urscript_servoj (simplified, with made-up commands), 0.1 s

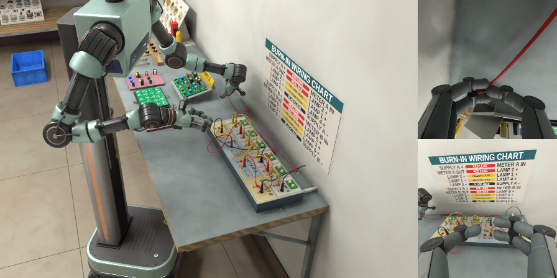R joints -32 20 139 48 -39 59, 421 -145 324, 77 54 -33, 57 -82 0, 18, tips 0 -18 130, 12 17 131, -12 17 130. L joints 14 20 61 -13 -92 54, 396 524 47, -32 49 -81, -54 -80 -27, 0, tips 0 7 129, 12 -6 130, -12 0 128. Torso joints 870. Base. Camera 658 -1449 1197, -14 80 -59, 98 18 0
right: servoj([-0.5615, 0.3513, 2.4296, 0.8311, -0.6783, 1.0306])
right: rq_move(218)
right: set_thumb([0.000, -0.018, 0.130])
right: set_index([0.012, 0.017, 0.131])
right: set_middle([-0.012, 0.017, 0.130])
left: servoj([0.2512, 0.3490, 1.0665, -0.2238, -1.6137, 0.9418])
left: rq_move(255)
left: set_thumb([0.000, 0.007, 0.129])
left: set_index([0.012, -0.006, 0.130])
left: set_middle([-0.012, 0.000, 0.128])
set_torso([0.870])
set_base([0.000, 0.000, 0.0000])

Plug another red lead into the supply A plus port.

right: servoj([-0.5625, 0.3512, 2.4297, 0.8316, -0.6774, 1.0296])
right: rq_move(219)
right: set_index([0.012, 0.017, 0.130])
right: set_middle([-0.012, 0.017, 0.131])
left: servoj([0.2467, 0.3500, 1.0829, -0.2287, -1.6262, 0.9309])
left: rq_move(254)
left: set_thumb([0.000, 0.001, 0.125])
left: set_index([0.012, 0.001, 0.127])
left: set_middle([-0.012, 0.002, 0.127])
set_base([0.000, 0.000, -0.0003])
